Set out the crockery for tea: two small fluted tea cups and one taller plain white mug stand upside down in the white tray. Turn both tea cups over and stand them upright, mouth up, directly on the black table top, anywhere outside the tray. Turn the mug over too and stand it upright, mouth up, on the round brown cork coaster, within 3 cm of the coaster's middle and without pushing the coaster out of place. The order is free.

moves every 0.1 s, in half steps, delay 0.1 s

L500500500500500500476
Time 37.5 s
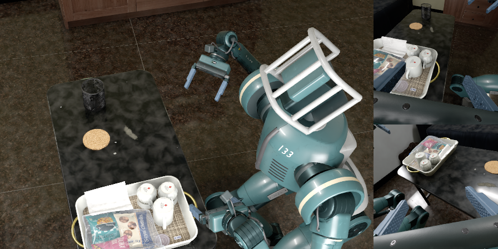C547 R531815577461553425412501547110e605838607 L535814465461550577591511539110e602837390

L496502502
L490506503498498498500
L473516507497496496500
L452528512495494491500
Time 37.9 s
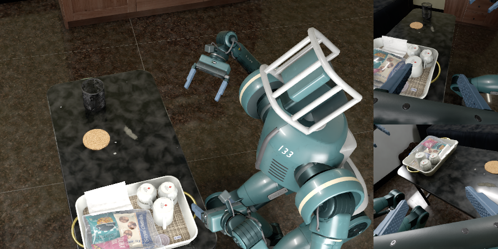C547 R531815577461553425412501547110e605838607 L533816466461552576591510540086e600837391

L435538518493490487500
L427542521494488485500
L424548525492488487500
L424556527492490487500
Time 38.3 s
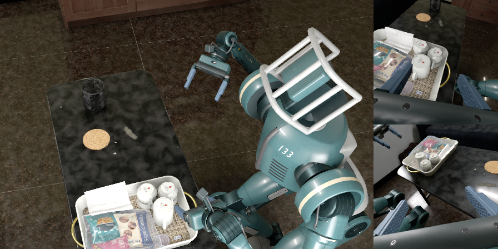C547 R531815577461554425412501547110e605838607 L518824470461559570588504546086e588837397

L434554526493490489500
L449544522495492491500
L470528515
L487512507
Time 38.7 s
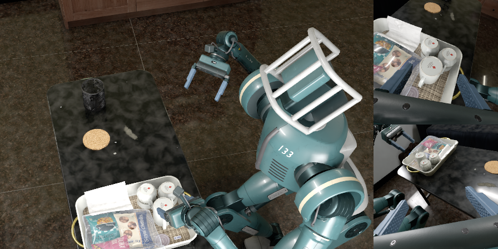C547 R531815577461554425412501547110e605838607 L507834475461564566586500551086e581838403

hold
hold
L500502500
L496510503
L493522511e500512514
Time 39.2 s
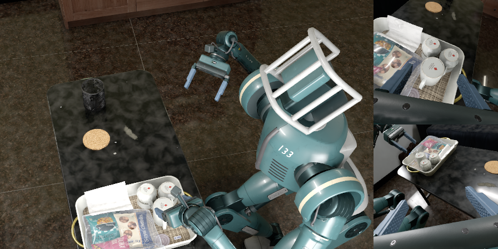C547 R531815577461553425412501547110e605838607 L507834475461564566586500551086e581839403

L487536521e501518522
L483546526
L481552526
L481552526
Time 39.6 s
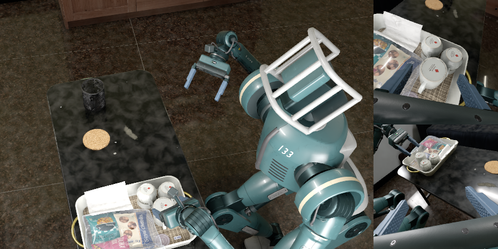C547 R531815577461554425412501547110e605838607 L504842479461564566586500551086e581842408

L485546522
L488536519
L493520511
L495510505
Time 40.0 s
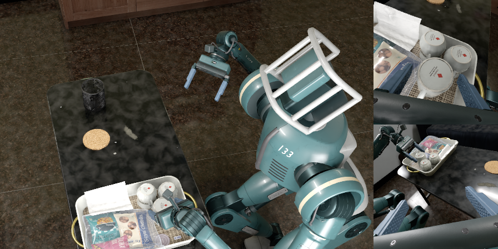C547 R531815577461554425412501547110e605838607 L500851484461564566586500551086e581845411

hold
hold
L500500500500500500460
L500500500500500500460
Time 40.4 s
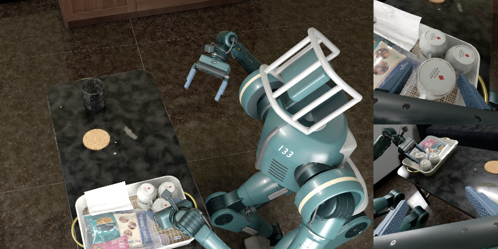C547 R531815577461553425412501547110e605838607 L500852484461564566586500551086e581845412

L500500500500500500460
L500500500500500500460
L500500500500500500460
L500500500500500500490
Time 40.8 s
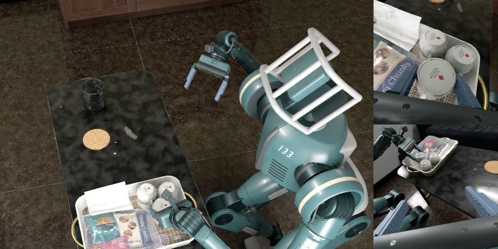C547 R531815577461553425412501547110e605838607 L500852484461564566586500551066e581845412

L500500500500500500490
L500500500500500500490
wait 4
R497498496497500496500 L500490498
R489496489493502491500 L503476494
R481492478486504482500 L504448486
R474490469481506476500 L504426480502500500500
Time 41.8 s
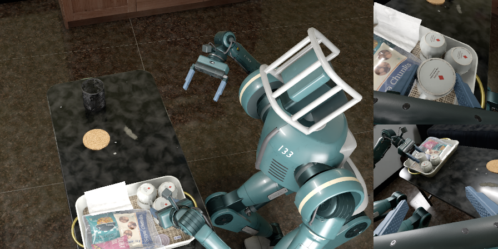C547 R529814575463552423413509548110e604836609 L501847483461564566586500551067e579843410

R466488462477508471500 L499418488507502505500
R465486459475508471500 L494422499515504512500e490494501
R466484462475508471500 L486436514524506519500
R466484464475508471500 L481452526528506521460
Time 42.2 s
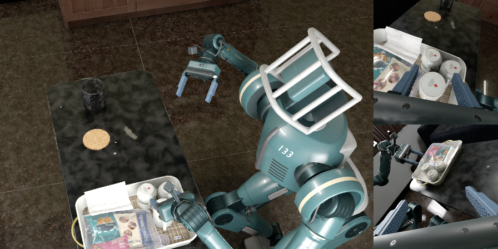C547 R522812567469546417420536549110e598833614 L500831483458554573587502549056e577841410

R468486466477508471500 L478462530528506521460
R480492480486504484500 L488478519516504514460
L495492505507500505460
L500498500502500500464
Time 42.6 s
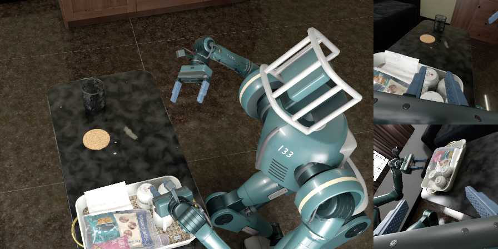C547 R517810562472540413427551547110e593831617 L497825486455540580588505547027e578843413

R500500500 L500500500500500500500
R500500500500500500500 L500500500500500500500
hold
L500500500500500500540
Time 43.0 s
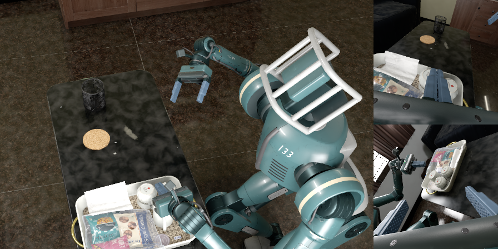C547 R517810562472540413427551547110e594831617 L497825486455540580588504547000e578844413

L503502494498498498540
L507504489495496495540
L519508474489494491540
L531512463484490486540
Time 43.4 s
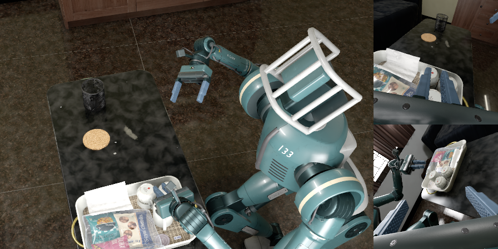C547 R517810562472540413427551547110e594831617 L499826484455544577587503549027e579843411

L536520454478488483540
L536528456478486481540
L526530465482488484540
L519528478485492488532
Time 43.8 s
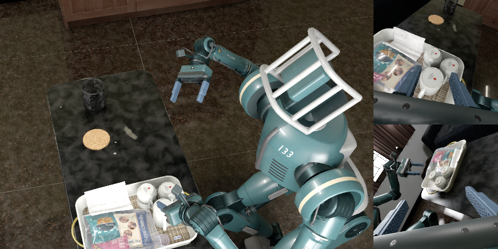C547 R517810562472540413427551547110e594831617 L506831475455560566582501557063e582840404

L509520491491496493500
hold
L500504500
hold
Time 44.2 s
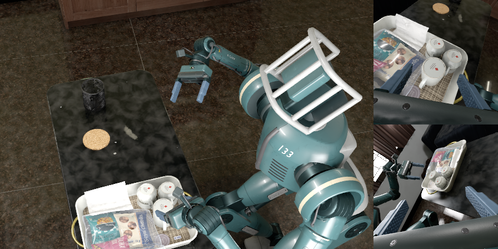C547 R517810562472540413427551547110e594831617 L507834474455564562581500558086e582840403

hold
hold
L497510506
L493520511
L486536518
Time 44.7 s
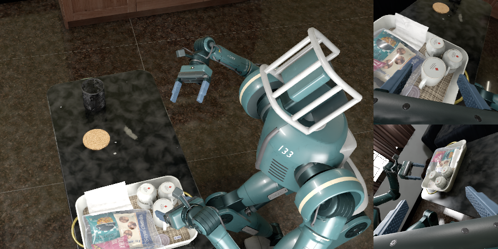C547 R517810562472540413427551547110e594831617 L506836475456564562581500558086e583841404

L481546524
L481552528
L481552526
L483544522500500500500
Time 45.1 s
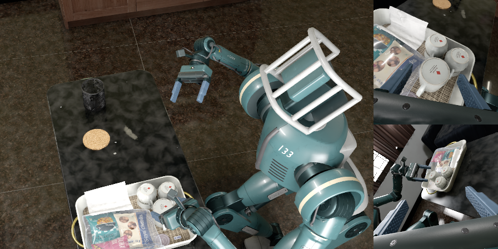C547 R517810562472540413427550547110e594831617 L502846480455564562581500558086e583844409

L488536519e499514522
L493522511e500510516
L497510506e501504508
hold
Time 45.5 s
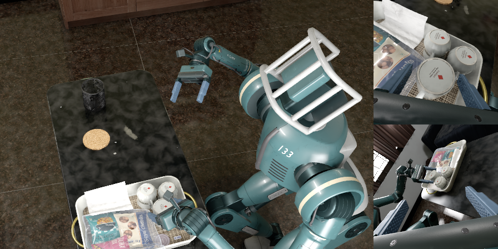C547 R517810562472540413427550547110e594831617 L500852483456564562581500558086e583846412

hold
L500500500500500500460
L500500500500500500460
L498500500500500500460
L498500500500500500460
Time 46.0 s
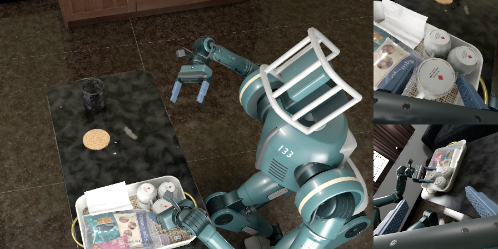C547 R517810562472540413427551547110e594831617 L500852483456564562581500558073e583846412

L500500500500500500460
L500500500500500500490
L500500500500500500490
L500500500500500500490
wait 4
R497500496498500498500 L502490498
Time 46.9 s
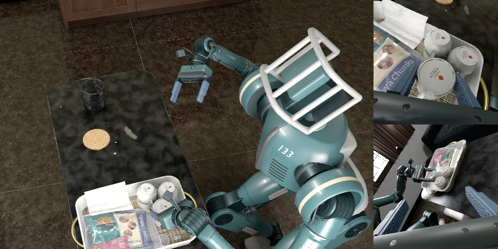C547 R517810562472540413427551547110e594831617 L500852483456564562581500558065e583846412

R491498491495500493500 L505478495
R484498484488502486500 L509450491
R476496479482502480500 L514430488
R473496477481502478500 L509420493505504507500
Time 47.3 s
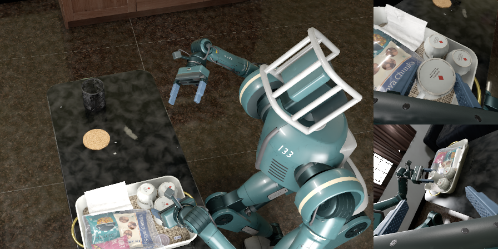C547 R514809559475536410433560543110e591830618 L502843481456564562581500558065e580843409

R471494474479504477500 L502424504512506514500
R471494474479504477500 L490436519520508520500
R473496475481504478500 L480452530523510525500
R471496474481502478500 L476462535525510527500
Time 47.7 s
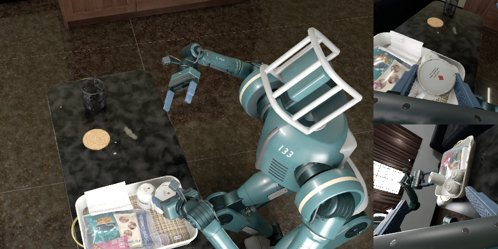C547 R508808553478526406445577534110e585828620 L500829485452550572584504553065e579842410

R471494474478502479500 L476464535525510527500e504524533
R471494474479504477500 L476464533527510527500
R471496474481504478484 L476462533527510527500
R471496474481504478500 L478462534525510527500
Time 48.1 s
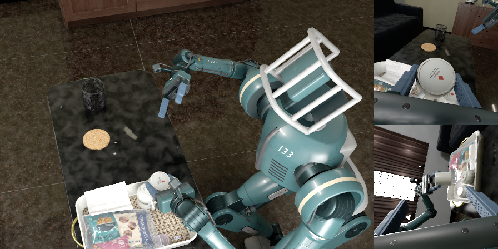C547 R502807548480515403460589523107e579827621 L495821492450525583587512549065e579847417

R471494476479504477500 L478464534525510527500
R471494476479504477500 L480462534527510527500
R471494476480502480500 L480462534527510527500
R469496476480502480500 L480462534525510527500
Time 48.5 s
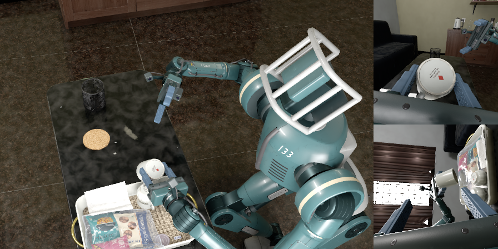C547 R496806542479504402475596509094e574827621 L491814499454500589587520545065e577849425

R469496476481504478500 L480464532525510527500
R469496476479504477500 L482462532525510527500
R471494476479504477500 L482462532525510527500
R469494476479502477500 L482462530525510529500
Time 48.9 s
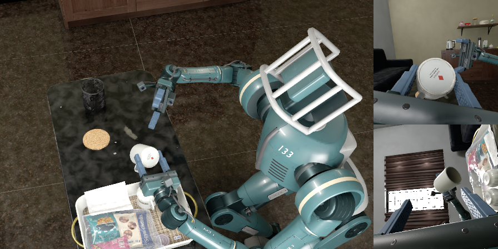C547 R489805537477493403492599495094e568829619 L486806505463475589586528543065e573850438

R469496476481502478500 L483464528527510529500
R469496476481504478500 L484466530525510527500
R472496481482504480500 L486468529523508525500
R480496485486502486500 L490474519516506518500e474476531
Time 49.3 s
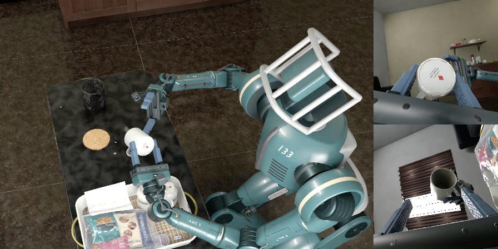C547 R483804532473483405507598481094e563831616 L483799511476454585582537544065e567845452

R489498491491502491500 L495484511511504509500e483484510
L498494504503502504500
L500498502
hold
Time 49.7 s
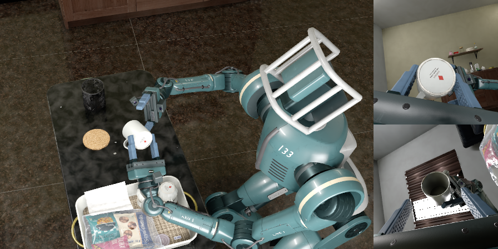C547 R481804531472481406511597477094e562832615 L482797512480449583581539544065e565843453

R500500500
R498500498
R496498485
R491496471
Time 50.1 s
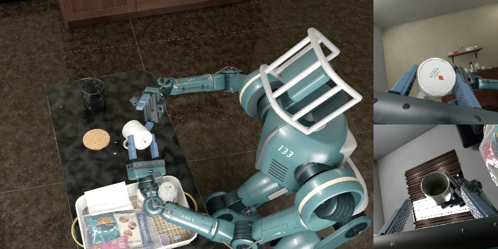C547 R481804530472481406511597477094e561832615 L482797512480449584581539544065e565843453

R487492454
R483490442 L500500500
R485490440
R488492450
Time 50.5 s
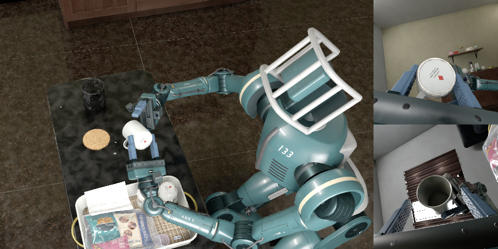C547 R478802519472481406511597477094e553832612 L482797512479449584581539544065e565843453

R492496469
R494498485
hold
R500500498
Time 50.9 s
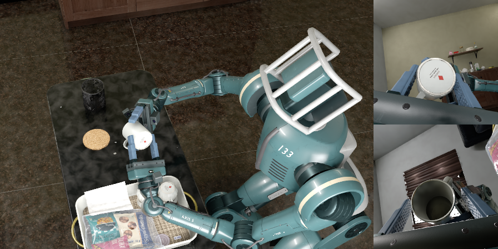C547 R476801514472481406511597477094e550832610 L482797512479449584581539544065e565843453

hold
R500500500498500500460
R500500500498500500460
R500500500500500500460
R500500498500500500460
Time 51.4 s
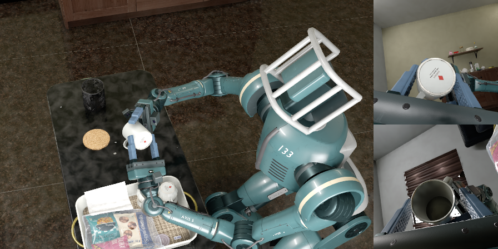C547 R476801514472480406511596476079e550832610 L482797512479449584581539544065e565843453

R500500500500500500460
R502502498500500498460
R502502500500500500490
R500502500500498500490
